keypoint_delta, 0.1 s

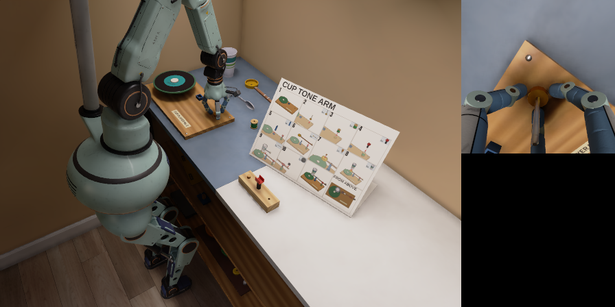R -34 862 1157, 4 100 2, -78 5 -63, 34, tips 0 -25 147, 21 12 147, -22 12 147. Base. Camera 1716, 2 69 73, 100 -3 0

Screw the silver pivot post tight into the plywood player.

R500500500496500496505500504t500506500i495497500m504498500 B500500500
